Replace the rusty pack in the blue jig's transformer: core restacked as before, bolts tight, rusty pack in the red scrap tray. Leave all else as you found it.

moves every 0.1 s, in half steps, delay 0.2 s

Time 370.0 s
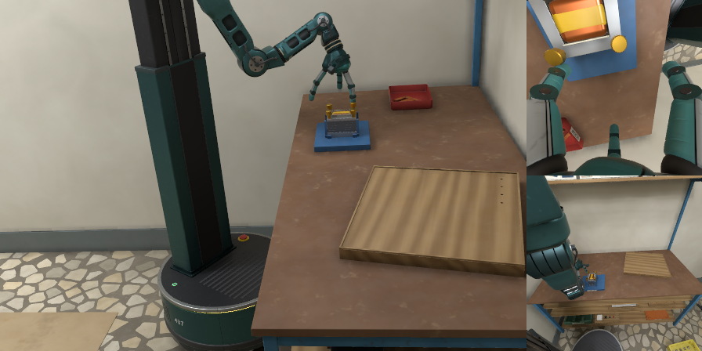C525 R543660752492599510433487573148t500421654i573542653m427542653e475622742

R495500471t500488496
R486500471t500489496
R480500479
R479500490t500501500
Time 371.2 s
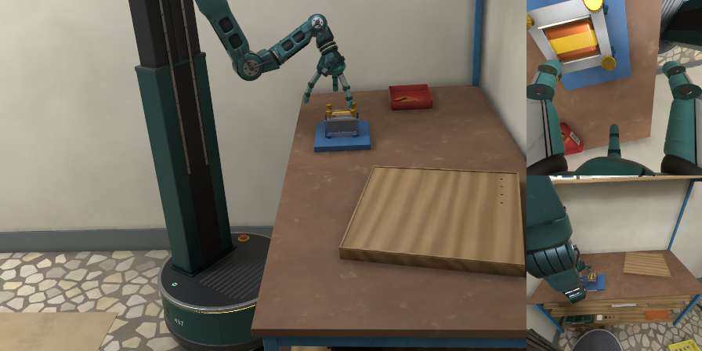C525 R536660749492599509435488575148t500416653i573542653m427542653e470624741

R515500512t500500499
R517500503t500495498
R517500498t500494498
R517500494
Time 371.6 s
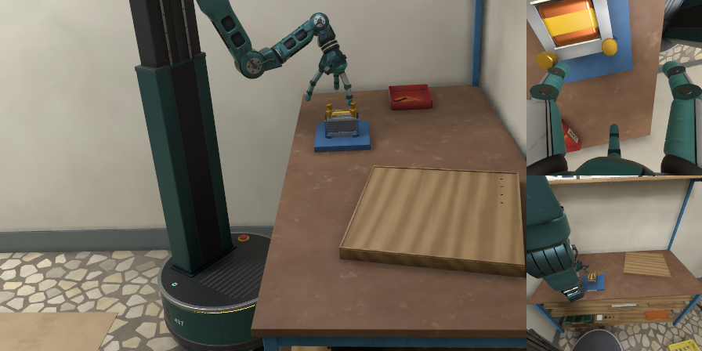C525 R540660753492599509434488574148t500421654i573542653m427542653e473623742

R519498488t500493498
R516500483t500491497
R511500477t500489497
R502500472t500488496
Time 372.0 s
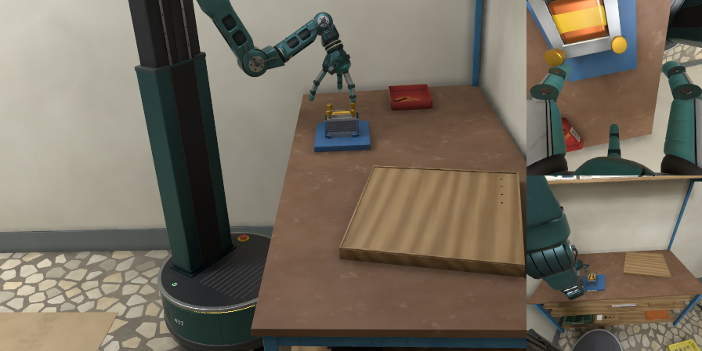C525 R543660752492599510433487573147t500423655i573542653m427542653e475622742

R495500471t500487495
R486500471t500487495
R478500475t500490496
R478500487t500498499
